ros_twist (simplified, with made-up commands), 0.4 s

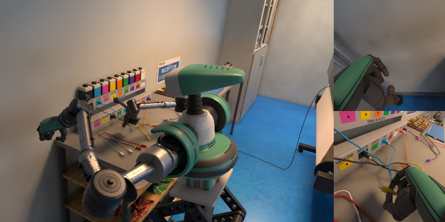R 537 -193 60, 36 7 -93, 22 -98 1, 0, tips 17 36 105, 18 58 107, 6 45 62, -10 43 56, -22 42 51. L 490 339 224, 24 -11 -96, -89 -41 -17, 13, tips 17 -27 107, 17 -67 108, 6 -44 74, -10 -40 66, -21 -39 60. Base. Camera -269 937 756, 40 -83 -39, -88 -47 9

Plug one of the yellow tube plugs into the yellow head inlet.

right_twist: {linear: {x: 0.151, y: -0.027, z: -0.037}, angular: {x: 0.01, y: 0.00, z: -0.27}}
right_gripper: {position: 0.000}
right_thumb: {thumb_x: 0.003, thumb_y: 0.017, thumb_z: -0.017}
right_index: {index_x: 0.005, index_y: -0.015, index_z: -0.017}
right_middle: {middle_x: 0.000, middle_y: 0.000, middle_z: 0.000}
right_ring: {ring_x: 0.000, ring_y: 0.000, ring_z: 0.000}
right_little: {little_x: 0.000, little_y: 0.000, little_z: 0.000}
left_twist: {linear: {x: 0.000, y: 0.000, z: 0.000}, angular: {x: 0.00, y: 0.00, z: 0.00}}
left_gripper: {position: 0.013}
left_thumb: {thumb_x: 0.000, thumb_y: 0.000, thumb_z: 0.000}
left_index: {index_x: 0.000, index_y: 0.000, index_z: 0.000}
left_middle: {middle_x: 0.000, middle_y: 0.000, middle_z: 0.000}
left_ring: {ring_x: 0.000, ring_y: 0.000, ring_z: 0.000}
left_little: {little_x: 0.000, little_y: 0.000, little_z: 0.000}
cmd_vel: {linear: {x: 0.000, y: 0.000}, angular: {z: 0.000}}
